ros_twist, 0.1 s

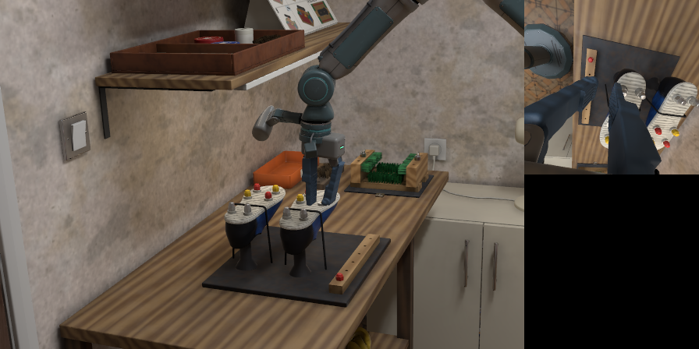R 628 -25 1026, 6 -3 -100, 94 -34 6, 23. Camera 476 1542 1557, 16 -94 -29, -99 -15 -5

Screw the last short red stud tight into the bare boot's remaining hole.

twist: {linear: {x: -0.124, y: 0.111, z: -0.025}, angular: {x: 0.06, y: -0.03, z: 2.12}}
gripper: {position: 0.023}
